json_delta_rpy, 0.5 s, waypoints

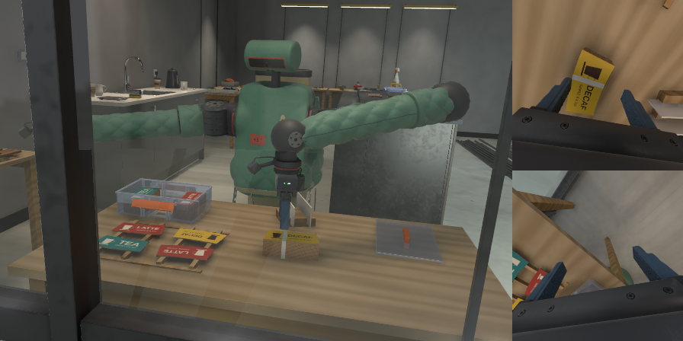R 762 -479 931, 0 0 -100, -54 -84 0, 110. L 779 164 889, 1 0 -100, -98 -19 -1, 82. Base. Camera 1797 308 1271, -95 -20 -25, -22 97 4

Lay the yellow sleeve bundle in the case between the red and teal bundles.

{"right": {"position": {"x": -0.3, "y": -0.7, "z": 0.3}}, "left": {"position": {"x": 13.1, "y": 24.4, "z": -2.8}, "rotation": {"roll": 0.1, "pitch": 0.6, "yaw": -6.3}}, "base": {"forward": 0.1, "left": 0.1, "turn_left": 0.0}}
